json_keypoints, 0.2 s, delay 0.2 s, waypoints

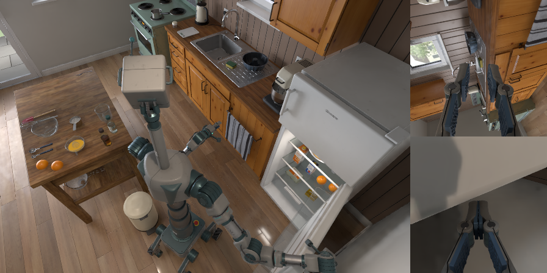R 209 -828 1041, 57 -11 -82, 80 -15 58, 0. L 561 66 1103, 97 -3 -26, -25 20 -95, 24. Base. Camera -381 -519 2358, 50 37 -78, 59 -81 -1
{"right": {"points": [140.7, -815.0, 1139.1, 200.7, -826.9, 1035.3, 216.7, -829.8, 1046.9]}, "left": {"points": [445.7, 70.1, 1134.2, 556.0, 70.5, 1082.2, 566.9, 61.8, 1123.9]}, "base": [0.0, 0.0, 0.000]}

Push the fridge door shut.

{"right": {"points": [149.8, -738.7, 1138.0, 209.8, -750.0, 1034.2, 226.1, -753.0, 1045.9]}, "left": {"points": [445.6, 71.0, 1134.7, 556.0, 71.2, 1082.7, 566.9, 62.6, 1124.4]}, "base": [-0.8, 0.3, 0.001]}
